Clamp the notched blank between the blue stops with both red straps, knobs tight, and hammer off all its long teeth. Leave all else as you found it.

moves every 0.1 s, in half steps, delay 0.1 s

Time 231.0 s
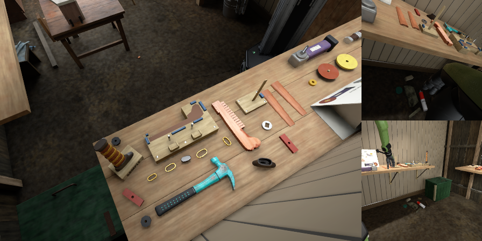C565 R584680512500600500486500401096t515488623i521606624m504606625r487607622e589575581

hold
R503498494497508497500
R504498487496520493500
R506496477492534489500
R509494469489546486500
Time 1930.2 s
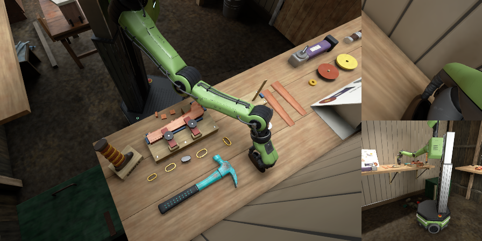C565 R576698300489599495560503420039t515510624i515584626m507544569r490541561e505654362

R503500500494484506500
R504502501493482507500
R504500501492480509500
R504500501492480509500
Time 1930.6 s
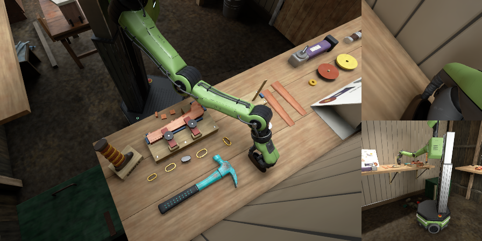C565 R577698300484598489569503428039t515510624i515584626m507544569r490541561e506654363

R504500501492480509500
R504500501492480509500
R506502500490480507500
R506502500490480507500
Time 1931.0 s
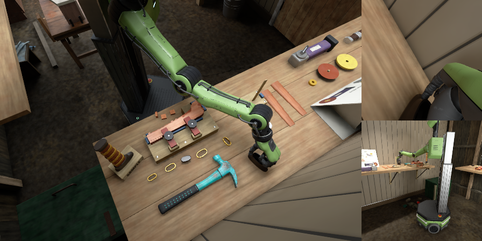C565 R577698300481596481578503437039t515510624i515584626m507544569r490541561e506654363

R504502498490482507500
R504502498489482506500
R504500498489482506500t500504500i501496500
R506502500487480507500
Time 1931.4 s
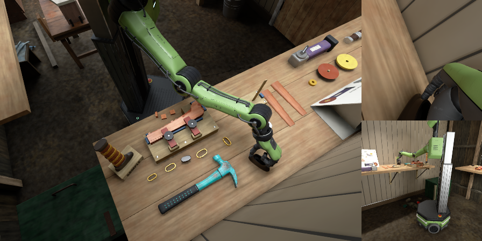C565 R578698299480594471586503448039t515510624i515584626m507544569r490541561e506656364

R506502500487480507500
R506502500489482506500
R504502498487482505500
R506502497487482505500
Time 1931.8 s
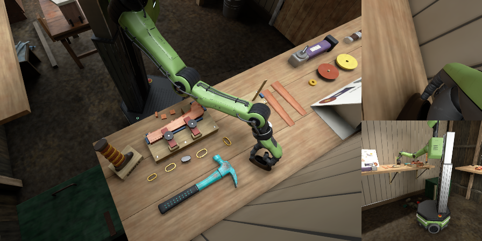C565 R580698299480589459592503462039t515510624i515584626m507544569r490541561e505658365

R504502498487482505500
R506502500487482505500
R506502500485482505500
R504502498485482505500
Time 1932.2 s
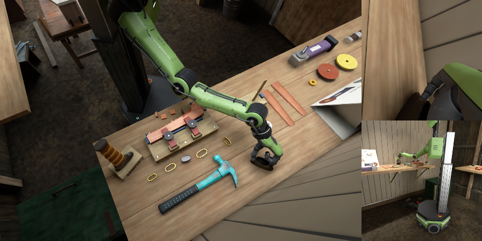C565 R581698298483584448596503474039t515510624i515583626m507544569r490541561e503661365

R504502498486484503500
R504502498484484502500
R504502498484484502500
R504502498484484502500
